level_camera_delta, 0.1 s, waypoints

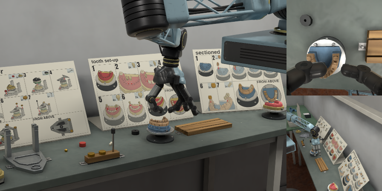R 86 500 1719, -9 100 -2, 90 9 43, 23, tips 0 -25 158, 30 111 167, 0 21 160, -30 113 166. Camera 600, 0 25 97, 100 -1 0

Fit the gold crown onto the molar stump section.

R497477499502496507501t500500500i500508494m500501500r500507494
